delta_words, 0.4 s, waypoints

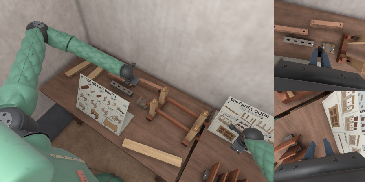R 550 992 281, 10 99 10, 70 -14 70, 29. L -31 966 704, 19 94 29, 80 2 -60, 12. Base. Camera 1193, -1 83 55, 100 1 0

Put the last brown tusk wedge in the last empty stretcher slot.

R right 0 L right 32 near 31 tipnear 1 cw 26 close 12 B500500500
